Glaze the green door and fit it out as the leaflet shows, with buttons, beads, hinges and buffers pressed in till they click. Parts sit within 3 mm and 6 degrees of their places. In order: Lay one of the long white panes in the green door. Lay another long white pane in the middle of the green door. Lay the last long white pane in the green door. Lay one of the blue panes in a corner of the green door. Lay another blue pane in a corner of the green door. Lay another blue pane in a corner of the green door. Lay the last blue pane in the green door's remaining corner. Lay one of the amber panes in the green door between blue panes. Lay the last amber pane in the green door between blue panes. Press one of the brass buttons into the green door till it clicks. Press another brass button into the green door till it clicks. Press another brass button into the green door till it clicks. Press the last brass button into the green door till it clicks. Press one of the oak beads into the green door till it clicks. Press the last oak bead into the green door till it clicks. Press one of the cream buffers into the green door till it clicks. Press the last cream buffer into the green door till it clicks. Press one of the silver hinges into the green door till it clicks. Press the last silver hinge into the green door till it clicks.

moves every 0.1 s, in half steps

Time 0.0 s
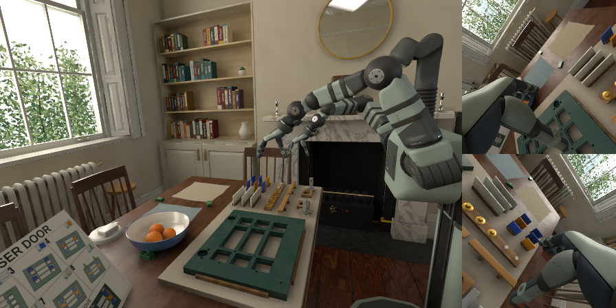C513 R583579571501600500407501536081t513490603i518589604m503590605r489590602e670517578 L536558492499600500593501464080t513510603i518411604m503411605r489410602e605489431

R500498497 L500498497
B501501503
B503503511
B507505522
R499498496 B511508534
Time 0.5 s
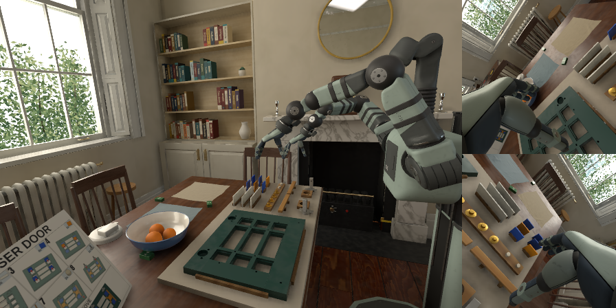C513 R576579566501600499405501532081t513490603i518589604m503590605r489590602e664517577 L533558485499600500595501468080t513510603i518411604m503411605r489410602e604489428

B514511544
L499502496 B516513553
B519515562
B521517569
B522519574
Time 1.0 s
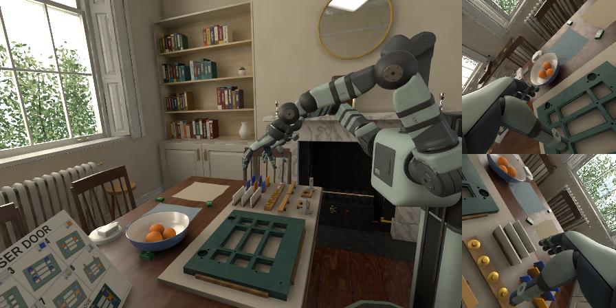C513 R543579539501600500401501510081t513490603i518589604m503590605r489590602e629517570 L518558450499600500599501490080t513510603i518411604m503411605r489410602e601489411

B523520578
L502498496 B524520581
B524520580
B524520579
B523520577
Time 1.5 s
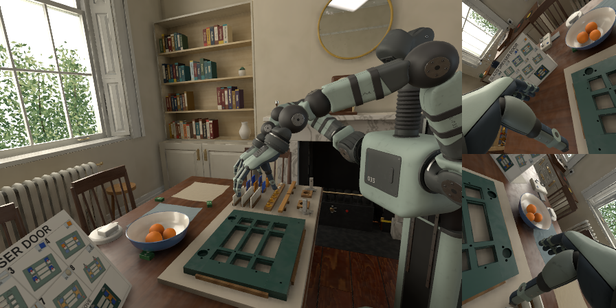C513 R510579491501600500402501481081t513490603i518589604m503590605r489590602e584517546 L512558399500600500598500519080t513510603i518411604m503411605r489410602e602489386

B522519573
B520517567
B518515560
B515512551
B512510542
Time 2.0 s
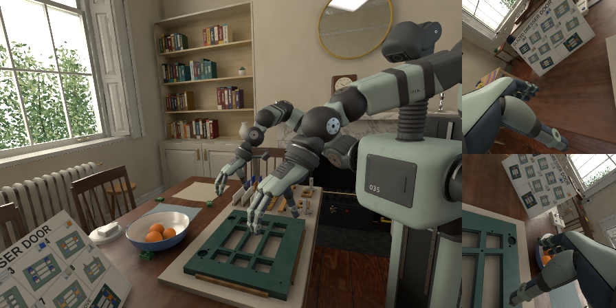C513 R495579449501600501409501459081t513490603i518589604m503590605r489590602e553517518 L518558360500600500591500541080t513510603i518411604m503411605r489410602e609489367

B509507531
B506505520
B503502509
hold
hold
